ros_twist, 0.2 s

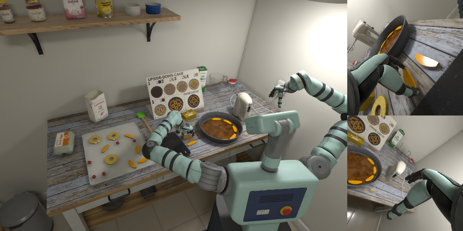R 470 -198 342, 0 0 -100, 100 0 0, 81, tips 13 -10 103, 18 89 104, 3 90 105. L 546 246 17, 0 0 -100, -23 97 0, 39, tips 13 -4 105, 13 -74 105, 6 -36 58. Base. Camera -410 458 964, 78 -9 -62, -9 -100 4

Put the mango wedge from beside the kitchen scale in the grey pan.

right_twist: {linear: {x: 0.000, y: 0.000, z: 0.000}, angular: {x: 0.00, y: 0.00, z: 0.00}}
right_gripper: {position: 0.081}
right_thumb: {thumb_x: 0.000, thumb_y: 0.000, thumb_z: 0.000}
right_index: {index_x: 0.000, index_y: 0.000, index_z: 0.000}
right_middle: {middle_x: 0.000, middle_y: 0.000, middle_z: 0.000}
left_twist: {linear: {x: 0.003, y: -0.003, z: 0.068}, angular: {x: 0.00, y: 0.00, z: 0.00}}
left_gripper: {position: 0.024}
left_thumb: {thumb_x: 0.000, thumb_y: 0.000, thumb_z: 0.000}
left_index: {index_x: 0.000, index_y: 0.000, index_z: 0.000}
left_middle: {middle_x: 0.000, middle_y: 0.000, middle_z: -0.006}
cmd_vel: {linear: {x: 0.000, y: 0.000}, angular: {z: 0.00}}
